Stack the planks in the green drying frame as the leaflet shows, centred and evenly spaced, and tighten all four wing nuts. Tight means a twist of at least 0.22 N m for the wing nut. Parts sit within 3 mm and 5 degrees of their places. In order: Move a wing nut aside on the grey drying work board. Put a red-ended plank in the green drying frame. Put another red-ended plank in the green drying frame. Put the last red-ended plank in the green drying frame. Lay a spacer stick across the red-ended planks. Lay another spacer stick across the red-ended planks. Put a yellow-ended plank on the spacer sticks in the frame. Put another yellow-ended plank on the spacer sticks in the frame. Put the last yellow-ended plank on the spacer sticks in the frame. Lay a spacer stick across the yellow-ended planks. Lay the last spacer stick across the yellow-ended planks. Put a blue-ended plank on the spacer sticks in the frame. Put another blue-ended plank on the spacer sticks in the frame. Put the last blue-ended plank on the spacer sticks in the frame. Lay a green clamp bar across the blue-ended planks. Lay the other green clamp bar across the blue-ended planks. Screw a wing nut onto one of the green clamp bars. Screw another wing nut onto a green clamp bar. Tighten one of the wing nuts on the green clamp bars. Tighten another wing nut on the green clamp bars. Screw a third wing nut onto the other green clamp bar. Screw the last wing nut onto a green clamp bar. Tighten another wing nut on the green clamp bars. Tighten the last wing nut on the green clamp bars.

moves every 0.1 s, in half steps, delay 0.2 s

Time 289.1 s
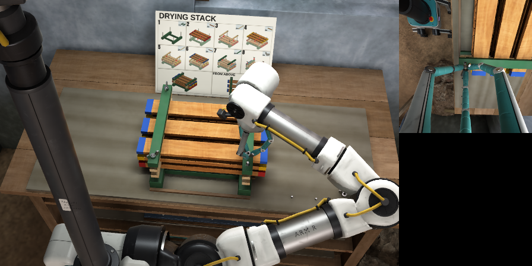C554 R532771430500600500556500583010t500488699i511507699m492505699e588714359

hold
hold
R500510498504500501500
R501522496506498499500
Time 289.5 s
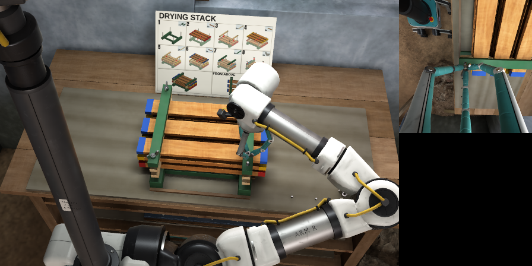C554 R532771430499600500556500583010t500488699i511507699m492505699e588715359

R503532494506498499500
R501534496506500499500
R498530498
R498522498
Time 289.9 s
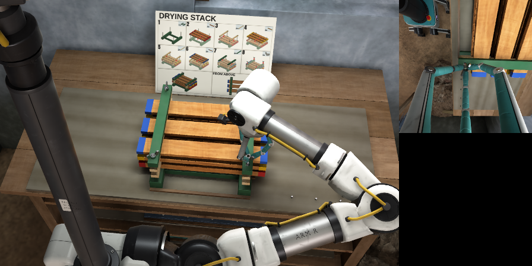C554 R533775429500600503555498583010t500488699i511507699m492505699e589717357

R498514498i485491493m513496495
R498512498
R498510498
R498508498
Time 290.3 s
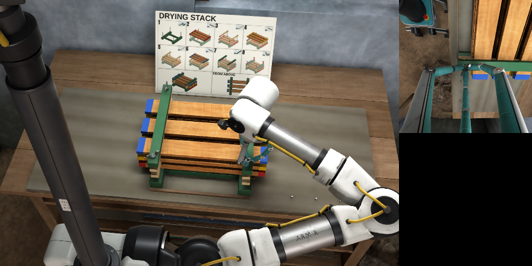C554 R533780429500600504556497583010t500488699i511507699m492506699e590719356

R498506498
R496506497
hold
hold
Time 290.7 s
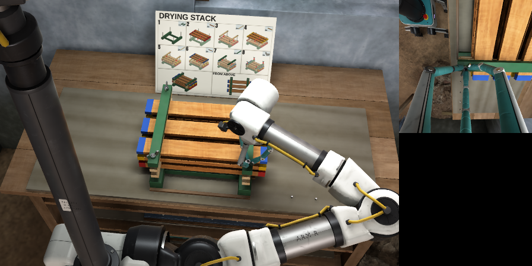C554 R533782429500600504556497583010t500488699i510507699m492506699e590720355

R498498500
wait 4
R498498500498500500500t500504499i493496497m506497498
R498496502t500501500i500500501m500500501
R499494504t500499500i501500500m499501500
R501492506498500500500t500499500i501501500m499501500
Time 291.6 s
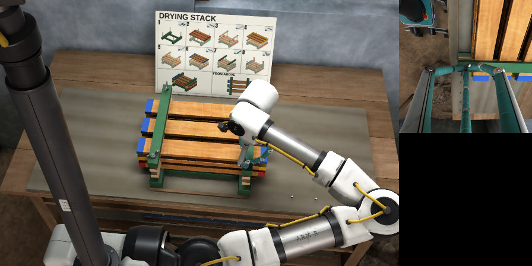C554 R533782429500600504556497583010t500487699i511507699m492506699e590720356

R501492508t500499499i502501499m499502499
R501492508496498499500t500499499i503502500m497502500
R499490508t500494499i508504500m490505500
R499490510498500500500t500487500i512507501m485507501
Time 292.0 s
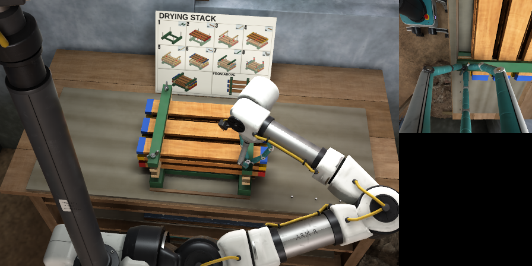C554 R533781430500600502556498583016t500482700i512507699m491507699e589719357

R489492519t500484500i512507501m486507501
R484496528t500491500m491504500e491486525
R487498539t500499500e488484533
R501498540500498500500t500503500
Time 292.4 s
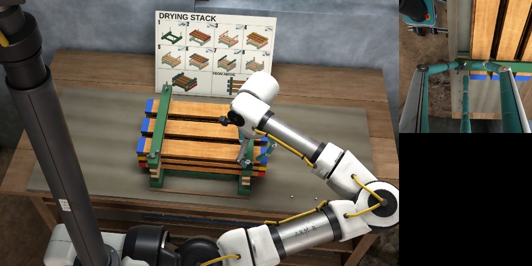C554 R534780432500600501555500583044t500469699i524514699m477514700e589718360

R520498533500498500500
R534500521t500502500
R540500505
R540498487t500504500
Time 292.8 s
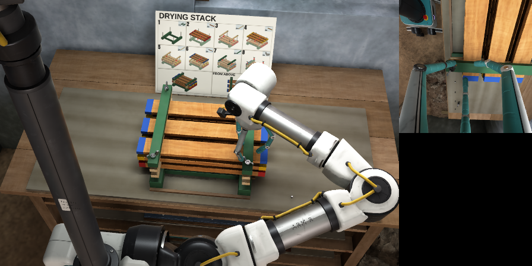C554 R533780439500600500555500584052t500465700i527516700m473515700e587716365

R532498470t500505500
R520498458t500505500
R500498454
R479498457
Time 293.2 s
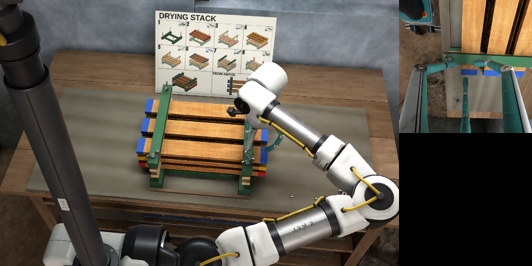C554 R540780439499600500555500583050t500468700i527516700m473515700e588718361

R462498471500496500500t500496500
R453498486t500494501
R453498506t500493501
R459498523t500493501e487482537
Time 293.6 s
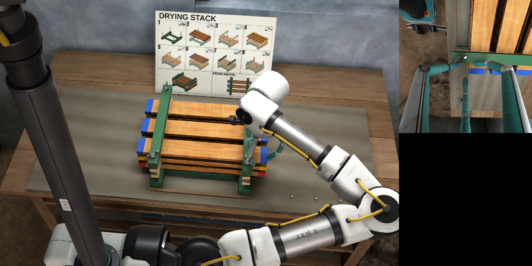C554 R539781432500600501555499584045t500475699i527516700m473515699e590719356

R475498537e487482535
R492496543500500500500
R513498538
R528498530t500503499
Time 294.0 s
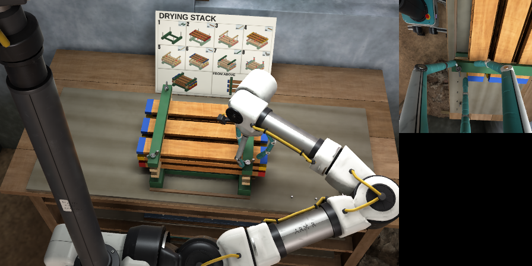C554 R532781435500600500554500584052t500465700i527516700m473515699e588716362

R539498511
R541498493t500506499
R536498474t500507499
R525498461500498498500t500507499
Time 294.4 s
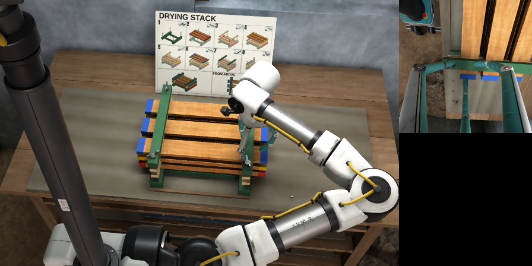C554 R536781441499600500554500584053t500463700i527516700m473515699e587716364

R508498455
R488500454t500501500
R468498466500498500500t500498501
R456498478t500495501
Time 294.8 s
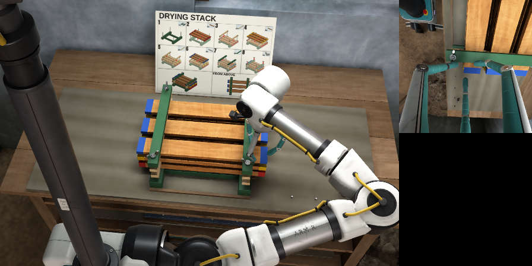C554 R541781436500600500553500585046t500473698i527516700m473515699e589719358

R452498500t500493502
R455498516t500493501
R467498534500498500500t500494501e487482537
R484496542t500496501
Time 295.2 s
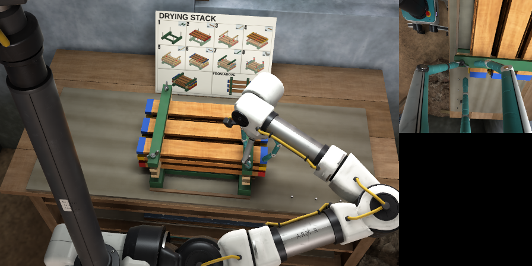C554 R536781432500600501553500585047t500473699i527516700m473515699e589719358

R507496541t500499500
R524498533t500502500
R536500517t500504499
R542498500t500506499
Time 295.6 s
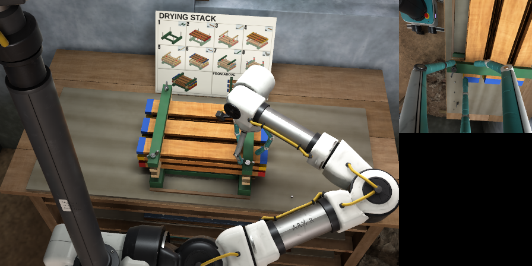C554 R532781438500600500552500586053t500463701i527516700m473515699e587716365

R539498479t500507499
R531498466t500507499
R514498455500498498500t500506499
R496500451
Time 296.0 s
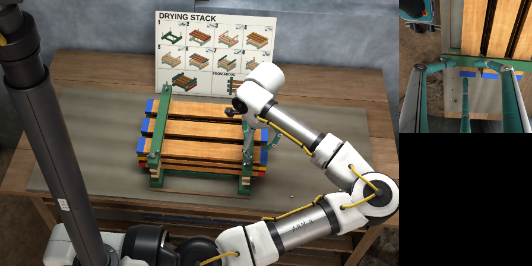C554 R538781440499600500552500585052t500465700i527516700m473515699e588717362

R473498460
R459498474t500495501
R452498494498498500500t500493501
R454498512t500493501
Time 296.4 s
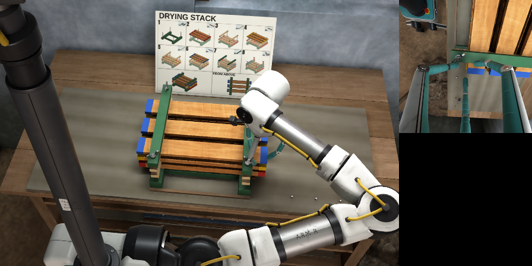C554 R540781433500600501552499586045t500475698i527516700m473515699e590720356

R464498530t500494501e487480537
R479498540t500496501
R500496542502500500500
R519498537t500501500
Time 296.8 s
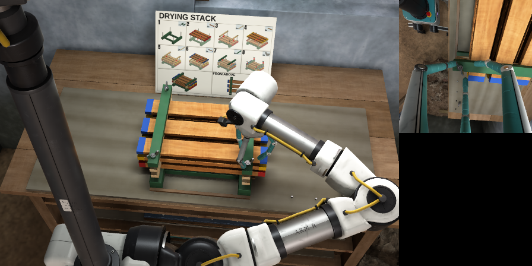C554 R533782434500600500551500586051t500467700i527516700m473515699e588717362

R533498523502498500500t500504500
R542498506t500505499
R540498487t500506499
R534498470t500506499
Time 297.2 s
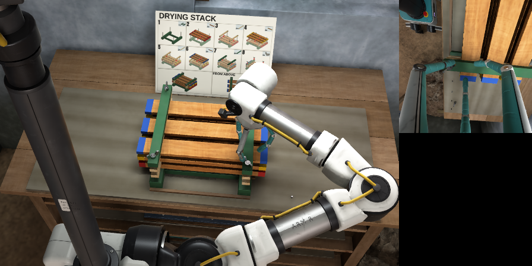C554 R534782440500600500550500586053t500463700i527516700m473515699e587716365

R518498458t500506499
R502500452t500504499
R481500457t500499500
R464498469t500496501
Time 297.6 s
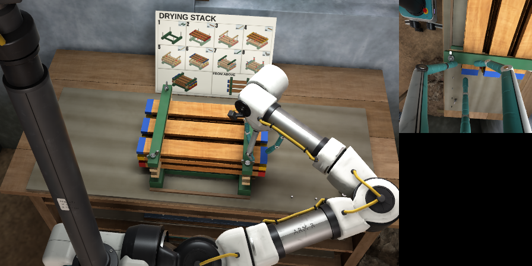C554 R540782437500600501550500586047t500472699i527516700m473515699e589719359

R453498488498498500500t500494502
R451496506t500493502
R461498523500498500500t500493501
R471498535e488484533
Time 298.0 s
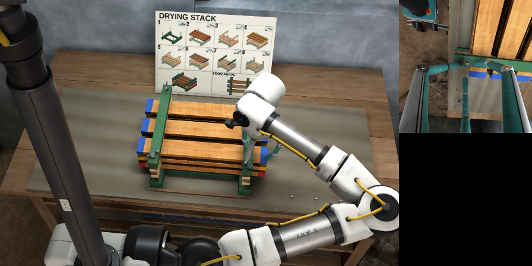C554 R537782432500600501550499587046t500473699i527516700m473515699e589719358

R482496528t500498500
R490492515
R496480503t500503499
R499470496500500500500t500505499
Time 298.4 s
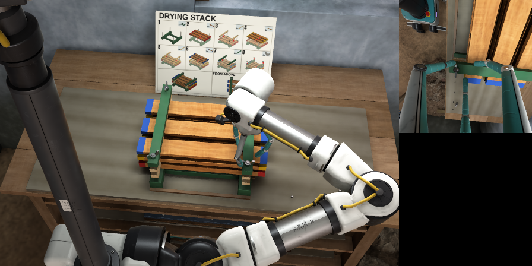C554 R531782436500600500549500587053t500464700i527516700m473515699e587716364

R501470478t500505499
R501480462t500505499
R501490462t500502500
Rt500500501
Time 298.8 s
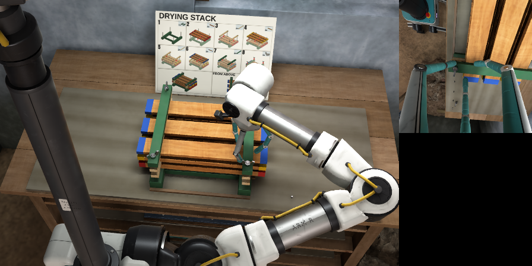C554 R531778436500600500549500587050t500468699i527516700m473515699e587715364

Rt500499500
hold
hold
hold
